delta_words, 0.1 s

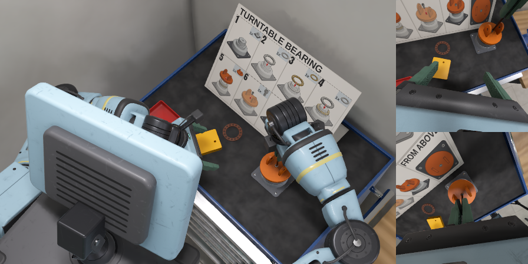R 149 1192 526, 2 100 -1, 36 -2 -93, 5. L -42 1210 559, 58 80 16, 27 0 -96, 106. Base. Camera 1332, -5 89 45, 100 6 0

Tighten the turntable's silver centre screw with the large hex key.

R left 1 away 2 ccw 29 tipleft 1 close 4 L right 0 tipaway 0
